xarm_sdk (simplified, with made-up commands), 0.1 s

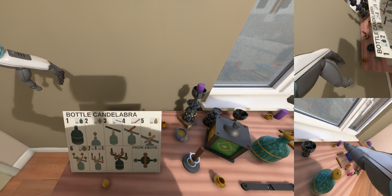R 424 -558 190, 4 -5 -100, 45 -89 6, 30, tips 57 103 74, 27 144 97, 4 153 102. L 541 376 314, 23 23 -95, -70 71 0, 50, tips 15 -14 125, 21 -79 125, 4 -80 125. Base. Head 0 39. Camera 216 0 512, 77 0 -63, 0 -100 0
right.set_servo_cartesian([423.8, -558.0, 189.8, 176.4, -0.6, 26.6])
right.set_gripper_position(264)
right.move_thumb(57.1, 103.4, 74.4)
right.move_index(26.8, 143.5, 96.9)
right.move_middle(3.9, 152.9, 102.1)
left.set_servo_cartesian([540.7, 375.8, 313.7, -179.9, 19.0, -135.4])
left.set_gripper_position(446)
left.move_thumb(15.2, -14.0, 124.7)
left.move_index(21.1, -79.2, 125.1)
left.move_middle(4.2, -79.5, 124.8)
base.move(0.0, 0.0, 0.0)
head.move(0.0, 39.4)

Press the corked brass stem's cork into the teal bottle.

right.set_servo_cartesian([429.1, -560.3, 174.0, 170.0, -1.5, 34.2])
right.set_gripper_position(259)
right.move_thumb(55.5, 104.5, 74.5)
right.move_index(26.9, 143.7, 96.8)
right.move_middle(3.9, 152.6, 102.4)
left.set_servo_cartesian([540.7, 375.8, 313.7, -179.8, 18.9, -135.4])
left.set_gripper_position(445)
left.move_thumb(15.4, -14.0, 124.8)
left.move_index(21.0, -79.4, 125.2)
left.move_middle(4.2, -79.7, 124.8)
base.move(0.0, -0.1, 0.0)
